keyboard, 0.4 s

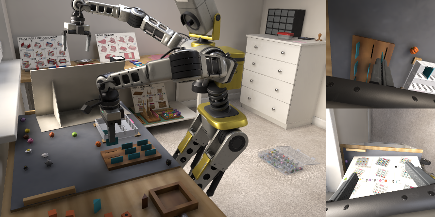R -432 234 1381, -14 99 -3, 75 13 65, 110. L -181 466 873, 0 100 0, -41 0 91, 1. Base. Camera 551, 0 37 93, 100 -1 0

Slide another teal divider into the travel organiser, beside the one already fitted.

L> a34 r1 w100 x1
